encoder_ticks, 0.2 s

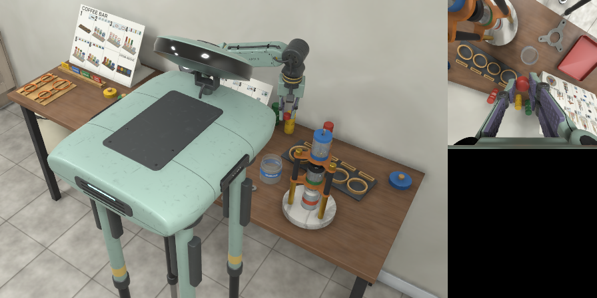R joints -54 111 50 124 -126 -109 -107, 524 -75 312, 9 4 -99, -41 91 0, 24. Torso joints 607. Base. Camera -654 -571 1253, 63 40 -66, 55 -84 2
1438,3314,2618,3454,617,807,830,24,607,0,0,2048

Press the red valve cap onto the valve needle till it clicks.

1498,3305,2587,3441,607,783,938,12,607,0,0,2048
